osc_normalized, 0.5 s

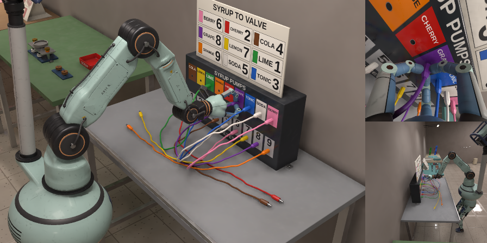R 657 -58 203, 98 0 -21, 10 -86 49, 12, tips 0 -14 132, 13 8 132, -10 6 131. Base. Camera -476 -1204 1101, 52 68 -52, 79 -61 0

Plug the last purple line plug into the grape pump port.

[0.047, 0.001, -0.003, 0.000, 0.000, 0.000, 1.00, 0.000, 0.021, -0.020, -0.035, -0.013, -0.037, 0.030, -0.015, -0.030, 0.000, 0.000, 0.000]
